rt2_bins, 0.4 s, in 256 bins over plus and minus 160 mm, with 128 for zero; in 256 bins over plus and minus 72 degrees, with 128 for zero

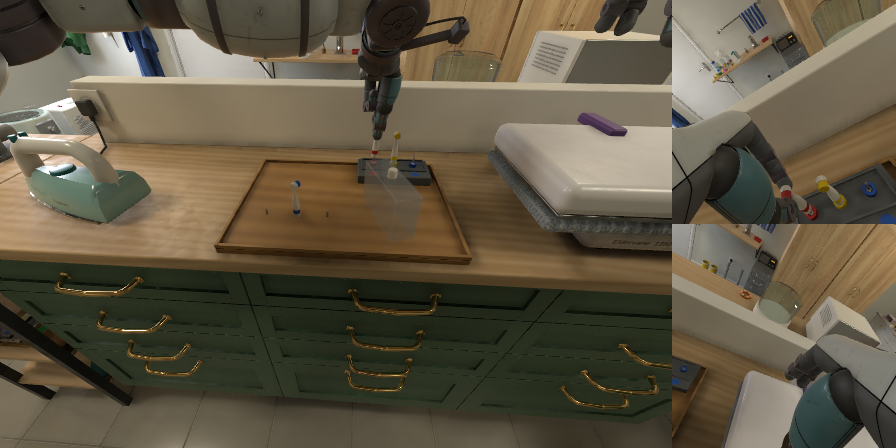R 731 -185 321, 0 0 -100, 100 0 0, 119, tips 21 -14 152, 30 130 154, 6 130 155. L 836 125 126, 5 2 -100, -93 -37 -5, 2, tips 22 -41 153, 25 -71 155, 9 -56 78. Camera 258 27 342, 73 24 -65, 31 -95 0

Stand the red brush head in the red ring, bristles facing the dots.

0 128 128 128 128 128 128 0 128 128 128 128 128 128 128 128 128 128 128 120 128 128 128 255 128 128 128 127 127 128 128 128 128
